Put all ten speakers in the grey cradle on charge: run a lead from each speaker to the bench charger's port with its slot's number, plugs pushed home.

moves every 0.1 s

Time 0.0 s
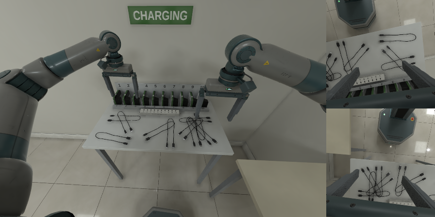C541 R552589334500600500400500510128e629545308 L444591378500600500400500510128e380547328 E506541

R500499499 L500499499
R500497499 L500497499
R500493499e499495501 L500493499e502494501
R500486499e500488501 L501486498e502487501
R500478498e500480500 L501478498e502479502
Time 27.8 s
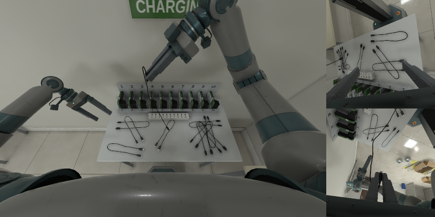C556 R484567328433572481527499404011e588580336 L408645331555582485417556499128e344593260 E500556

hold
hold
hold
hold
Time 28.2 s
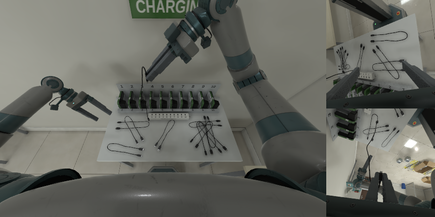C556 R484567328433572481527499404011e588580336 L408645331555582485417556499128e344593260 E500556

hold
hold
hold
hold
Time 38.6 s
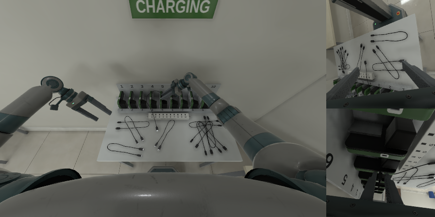C556 R495671392429571500501501400024e582619316 L408645331555582485417556499128e344593260 E500556

R525475499
R534465498
R540460496498501499500
R538459492495503497500
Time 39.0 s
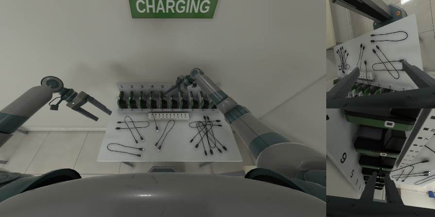C556 R505661392430571500500500400024e591616316 L408645331555582485417556499128e344593260 E500556

R531462486490505494503
R517472476484509489500
R504481468479512485500
R492492462477515482500
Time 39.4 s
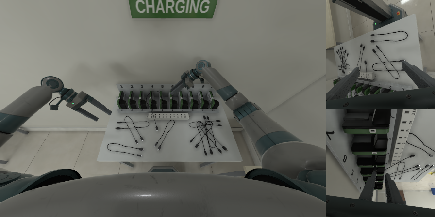C556 R512650386438578495490485402027e598610317 L408645331555582485417556499128e344593260 E500556

R485500458476517479500
R481505456477518478500
R479509456478519477503
R478511458480520476500
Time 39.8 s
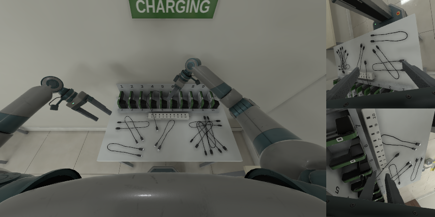C556 R507651373455588485467467412027e592609321 L408645331555582485417556499128e344593260 E500556

R478513459482521475500
R478514459483521474500e461494516
R478515460485521473500e464484520
R478516461487522473500e465474524
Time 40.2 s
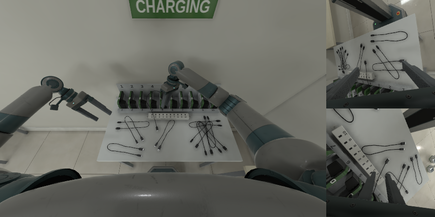C556 R498656357480594472432467434030e580607326 L408645331555582485417556499128e344593260 E500556

R478518461489522472500e460475522
R479521463491522472500e454478519
R480524464493522471500e447483514
R482528468495521471500e445488508
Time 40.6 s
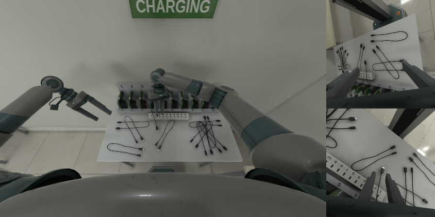C556 R491664344504593464410488458030e565599333 L409645331555582485417556499128e344593260 E500556

R484533472497519473500e441499500
R488541480498515477500e446509492
R492546485499512483500e452517487
R497547491500507490500
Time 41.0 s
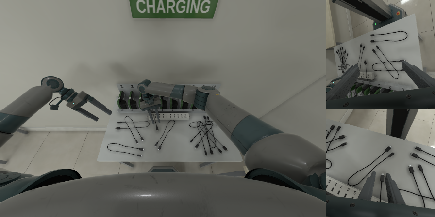C556 R486677337523588458404515477030e547601331 L409645331555582485417556499128e345593260 E500556

R500542495501504495500
R501531498
R500519499501500500500
R501508499
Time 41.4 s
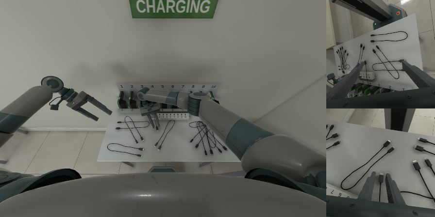C556 R486690336526586457404519480030e541606327 L409645331555582485417556499128e344593260 E500556

hold
R501500499
hold
hold
hold
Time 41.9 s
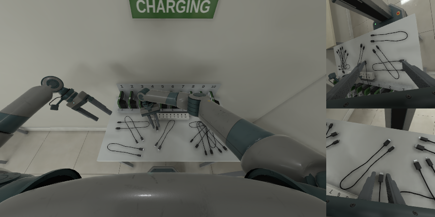C556 R486691336526587457404519480030e541606327 L409645331555582485417556499128e344593260 E500556

R501502499495500502500
R501505500490500505500
R502510501486500507500
R502513501485499508500
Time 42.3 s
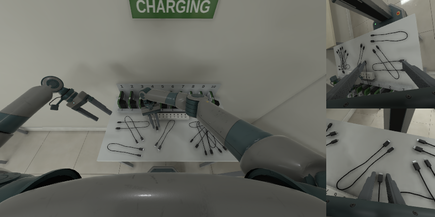C556 R486692336522583449403513479030e537607325 L409645331555582485417556499128e344593260 E500556

R502514500489499506500
R502512499494500504500
R502509498
R502505498
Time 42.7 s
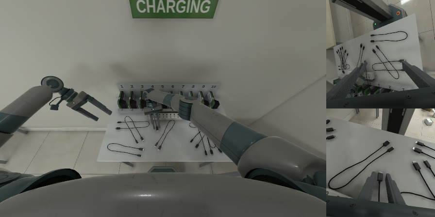C556 R486697336518578441403505477030e530608322 L409645331555582485417556499128e345593260 E500556

hold
R501500499
hold
R501499499500500500497
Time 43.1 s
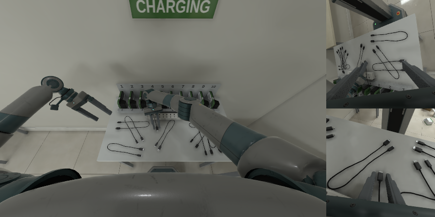C556 R486698336518578441403505477030e529608322 L409645331555582485417556499128e344593260 E500556

R502499499500500500496
R502499498500500500497
hold
R501498498501500500497
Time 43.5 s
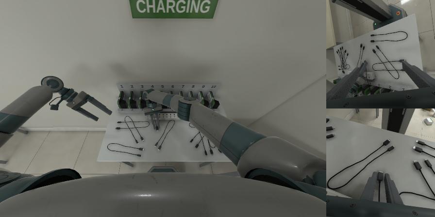C556 R486698336518578441403505477024e529608322 L409645331555582485417556499128e345593260 E500556

hold
R501498499500500500497
hold
R501499498500500500497
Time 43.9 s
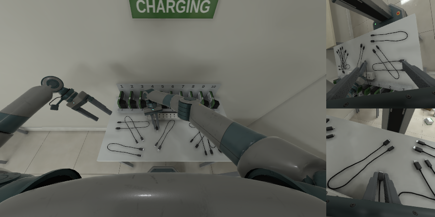C556 R486698337518578441403505477018e529608322 L409645331555582485417556499128e344593260 E500556

hold
R502500498500500501500
R502501498500500502500
R502502498499500503500
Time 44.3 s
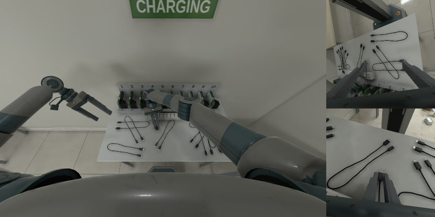C556 R486698337518579441403505477017e529609322 L409645331555582485417556499128e345593260 E500556

R502502498499500503500
R501502498500500503500
R501502498500500503500
R501501499500500502497
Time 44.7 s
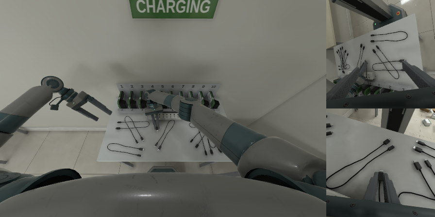C556 R486699336515579440403501477016e531609322 L409645331555582485417556499128e345593260 E500556

R501501498500500501508
hold
R501500498
hold
hold
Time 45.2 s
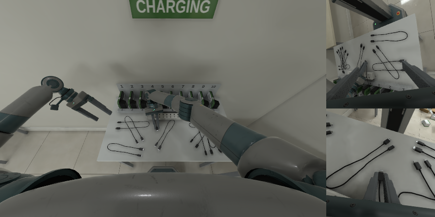C556 R486700337514579440403500477016e530609322 L409645331555582485417556499128e344593260 E500556

hold
hold
R501500498500500501490
hold
hold
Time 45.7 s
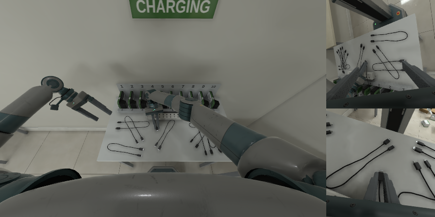C556 R486700337514578440403500477015e530609322 L409645331555582485417556499128e344593260 E500556

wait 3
R501496498
R500490499
R501478499500499503500
R502465500501498506500e534491515
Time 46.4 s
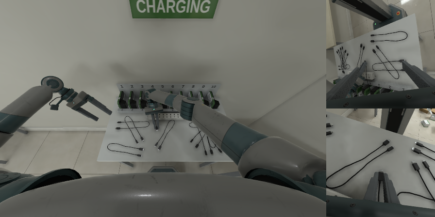C556 R486698336514579440403499477015e534609323 L409645331555582485417556499128e345593260 E500556

R502450501502496511500e548486519
R503438503502494516500
R503427506503492520500
R504421509504490523500
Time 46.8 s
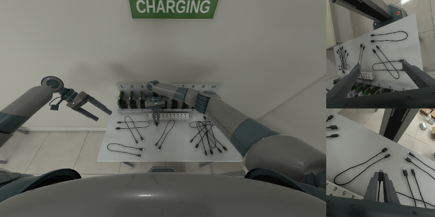C556 R486678338504583444406484470015e553604330 L409645331555582485417556499128e344593260 E500556

R504417513506489524500
R505417517507488525500e543470513
R506418523508488524500
R508419528509488524500
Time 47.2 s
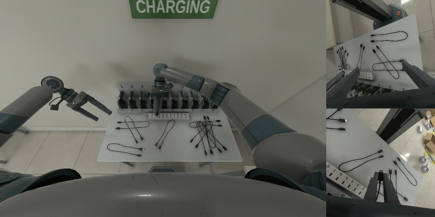C556 R487650344487586451419462456015e570595334 L409645331555582485417556499128e344593260 E500556

R509422533510488524500
R510425537511488523500
R511429543513488522500
R512433548514489522500
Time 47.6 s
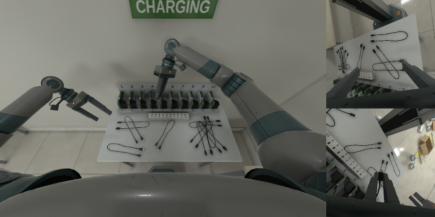C556 R490624357470586458439449439015e579584337 L409645331555582485417556499128e344593260 E500556

R514441555515489521500
R515450560516489521500
R515469559518489520500
R515489553519490519500e507495500
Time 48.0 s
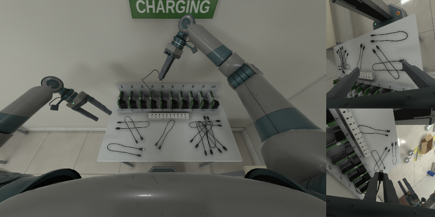C556 R494606377453582468462448423015e582576339 L408645331555582485417556499128e344593260 E500556

R514516537520490518500
R514539520520491517500
R513560498521491517500
R512570483522491517500
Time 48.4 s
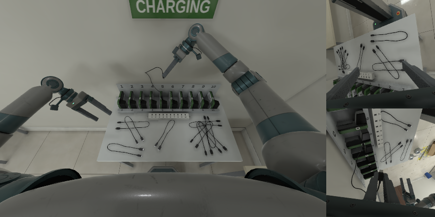C556 R498616387439577480482462409015e590586334 L409645331555582485417556499128e344593259 E500556

R511575472522492516500
R511575466522492515500e539565444
R511575464521493513500e533559442
R510575465519494511500e526552443
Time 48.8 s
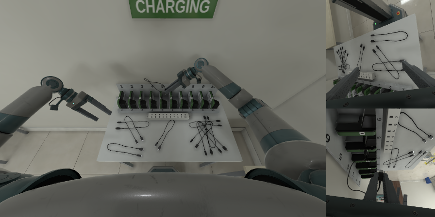C556 R501639378428569491495483402015e604609315 L408645331555582485417556499128e344593260 E500556

R509575468514496509500
R508576471510497506500
R507571477
R505564484503500501500
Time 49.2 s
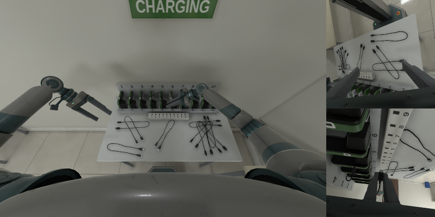C556 R505669367421562498502499400015e607623299 L408645331555582485417556499128e344593260 E500556

R503551490
R502538494
R502524497
R502515499
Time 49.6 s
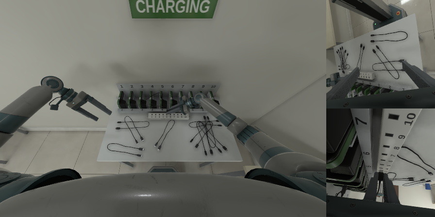C556 R505684365421561499501500400015e605629295 L408645331555582485417556499128e344593260 E500556

R501507499
hold
hold
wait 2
R500501499
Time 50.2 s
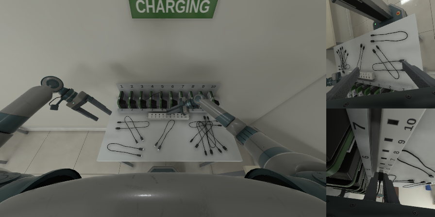C556 R505686365421562499501500400015e604629294 L408645331555582485417556499128e344593260 E500556

R500503499
R500505499
R501505499
R501506499
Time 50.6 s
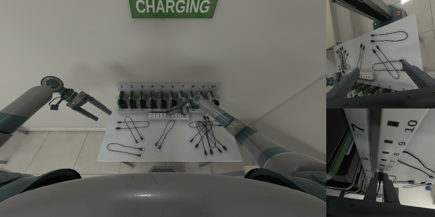C556 R505688365421562499501500400015e603630294 L408645331555582485417556499128e344593260 E500556

R501506499
R501506499
R501508499500500499500
R500509499
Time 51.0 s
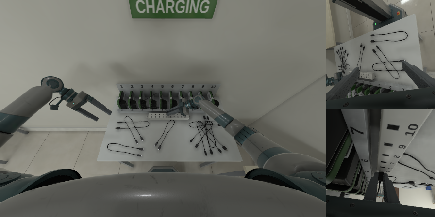C556 R505689365421561499501500400015e602630295 L408645331555582485417556499128e344593260 E500556

R500510499
R500510498
hold
hold
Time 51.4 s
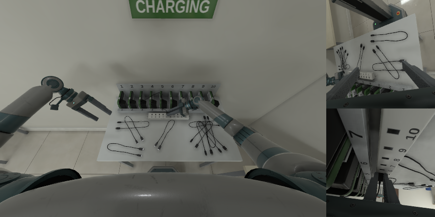C556 R505691365421561499501500400015e601631294 L408645331555582485417556499128e344593260 E500556

hold
R500501499 L507501497499501501493
R500499499500500500513 L515503494498503503473
L530508488496505507500
R501498499 L543512483495508510473
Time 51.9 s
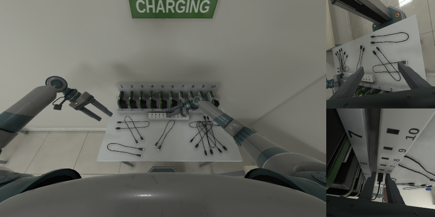C556 R505691365421561499501500400028e602631294 L413647330552584482415553500101e346595263 E500556

R504495499 L557517478493511513500
R509492499 L564520474492513515474
R519486499 L569522473491514516500e548530557
R529478499499500500500 L570523473491514517484e549515565
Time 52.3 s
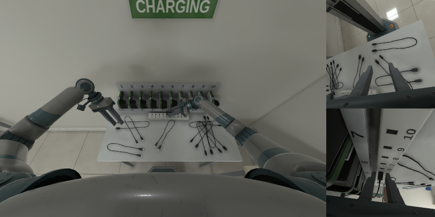C556 R507689365421562499501500400028e604630293 L433654322534588467408539509048e358606278 E500556

R539469498496502499500 L570525473490514517500e552501572
R547464496493504498500 L569526472490514516496e560498573
R553461492487509497500 L568528472490514516500e570499570
R556462488481513496500 L567529472490514515500e580500565
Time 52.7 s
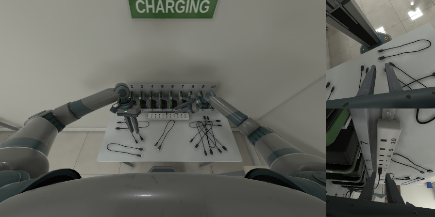C556 R522677364423563499496493400028e616623291 L457663313510587453405522521028e377607302 E500556

R557464482475517494500 L566531473489513516500e589499560
R558468478472519493500e543465489 L563535474489513515500e596505547
R559471475471521492500 L558539476490513515500e599507535
R560473473471522491500 L551543479491512514500e597511520
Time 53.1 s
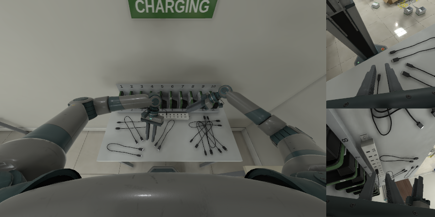C556 R542666358428569495472465411028e632611286 L479675304485579441406508534028e409608321 E500556

R560475472471523491500 L539541484493510511500e583514507
R560477471471524491500 L527538488494508508500e564517497
R559478470472524490500 L514528492e540514494
R559479470473525489500 L506519496499502502500
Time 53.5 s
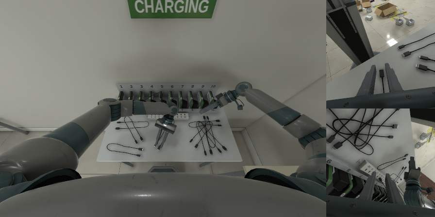C556 R561659350433574492448445435028e644598278 L490688300470571437410501543028e433613322 E500556

R559479469474525489500
R559481469475525489500
R555483471477523490500
R548485475480521491500
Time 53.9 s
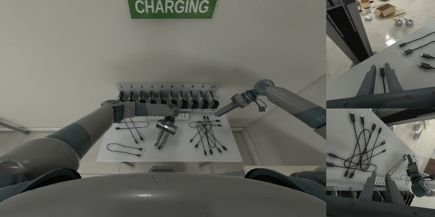C556 R584652339441580487423440477028e654585269 L491691300469571437410500544028e435614321 E500556

R536489481485516492500
R524492486490511494500
R512495492
R504497496498502499500
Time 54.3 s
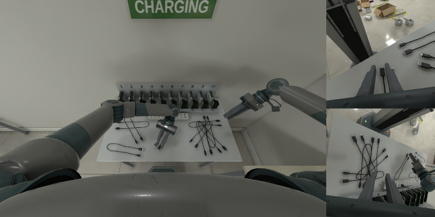C556 R595649334445582485417444498028e658578265 L491691300469571437410500544028e435614321 E500556

hold
hold
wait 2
R498499499 L498500499
R497499499
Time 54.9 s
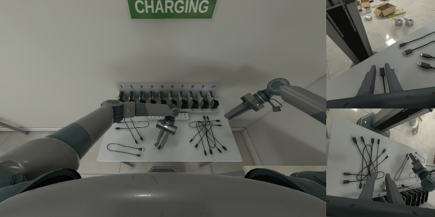C556 R595649334445582484417444499028e658578265 L491691300469571437410500544028e435614321 E500556

hold
hold
hold
L499503499
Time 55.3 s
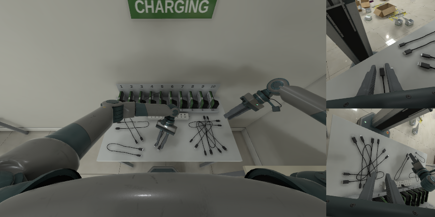C556 R595649334445582484417444499028e658578265 L491692300469571437410500544028e435614321 E500556

L498507499
L498512499
L498515499
L499516499
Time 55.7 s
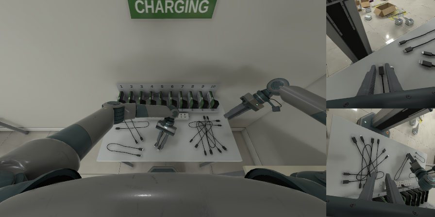C556 R595649334445582484417444499028e658578265 L491696300469571437410500544028e436616320 E500556

L499514499500499499500
L499510500
L498506500
L499503500500500500500
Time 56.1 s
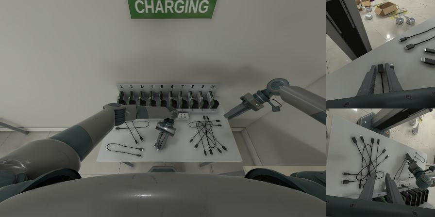C556 R595649334445582484417444499028e658578265 L491699300470571436410501543027e436618319 E500556

L499501499
hold
L499501499500500500472
hold
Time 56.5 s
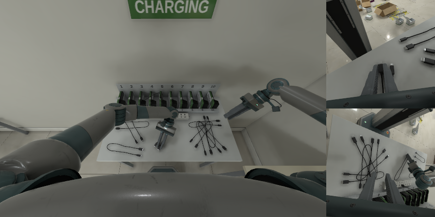C556 R595649334445582484417444499028e658578265 L491699301469570436410500543015e437618319 E500556

hold
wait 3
L499497498
L499492499500500499500
L499483501500501496500
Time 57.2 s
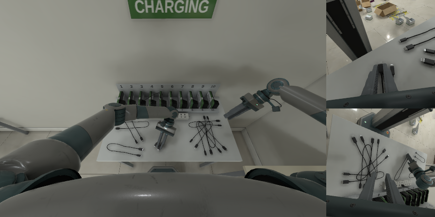C556 R595649334445582484417444499028e658578265 L491698300470571436410501543015e436617319 E500556

L499475504501502492500
L499468509502504485500
L501465515503506479500
L502466524504508473500e458479510
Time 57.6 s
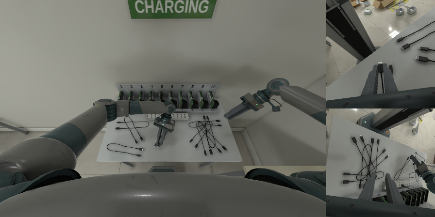C556 R595649334445582484417444499028e658578265 L491689303478576439413513547015e427613322 E500556

L503469531506510469500e456479507
L503473537508511467500
L504477540510511467500
L504481543513512467500
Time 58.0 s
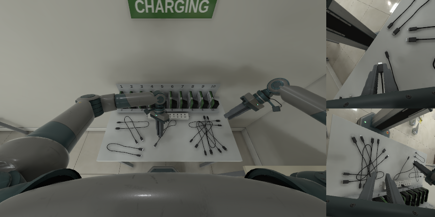C556 R595649334445582484417444499028e658578265 L492679317505586450432540562015e412606323 E500556

L504485544515512468500
L504488545517513469500
L503491546518513470500
L503494547520513471500
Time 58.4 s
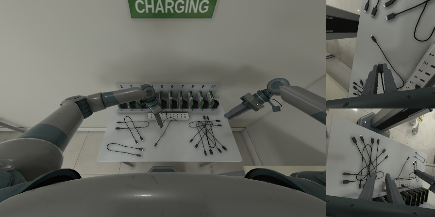C556 R595649334445582484417444499028e658578265 L494675334531588464460546579015e399605319 E500556

L503497547522512473500
L503500547524511474500
L503503547525511475500e481510482
L501507545526511477500
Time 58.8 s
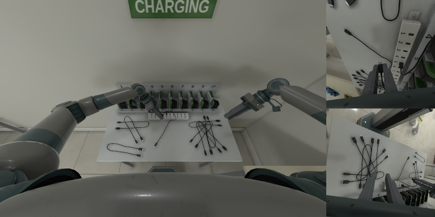C556 R595649334445582484417444499028e658578265 L495675348551584480482533593015e391607313 E500556

L501510543527510479500
L500515536524508482500
L500519529520505486500
L500521518513503491500
